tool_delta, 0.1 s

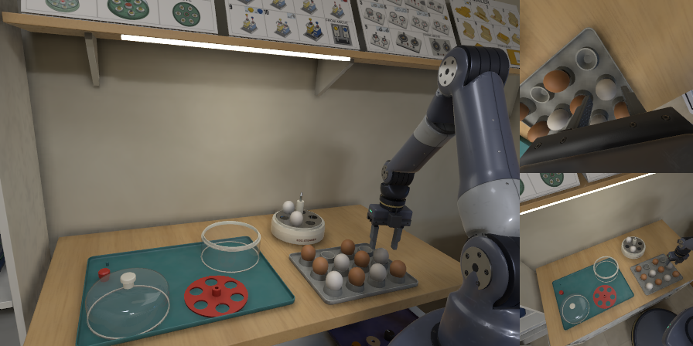R 400 465 877, 0 100 1, 100 0 5, 55. Base. Camera 540, 2 29 96, 100 -7 0

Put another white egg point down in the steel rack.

R501500522 B500500500
